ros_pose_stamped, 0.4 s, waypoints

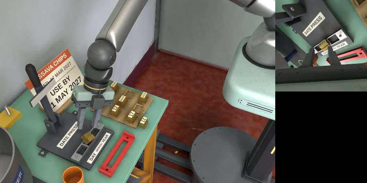R 469 500 86, 7 42 -91, -60 -71 -37, 35. Camera 114 899 767, 29 -62 -72, -90 -43 0
pose: {position: {x: 0.4685, y: 0.4995, z: 0.0860}, orientation: {x: -0.924, y: 0.314, z: 0.035, w: 0.215}}
gripper: {position: 0.0350}

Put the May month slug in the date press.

pose: {position: {x: 0.4696, y: 0.4976, z: 0.0773}, orientation: {x: -0.976, y: 0.061, z: -0.028, w: 0.206}}
